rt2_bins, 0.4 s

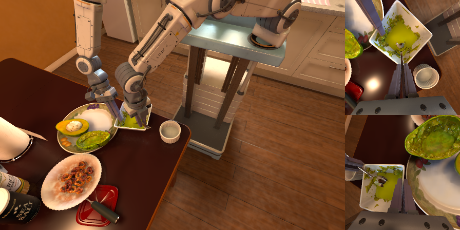R 747 -266 48, 22 40 -89, 29 -90 -33, 4. L 744 -141 92, -3 -6 -100, -89 45 0, 8. Camera 1001 117 626, -52 -25 -81, -43 90 -1

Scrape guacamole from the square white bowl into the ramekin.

0 128 128 128 128 128 128 255 123 118 119 104 140 127 255
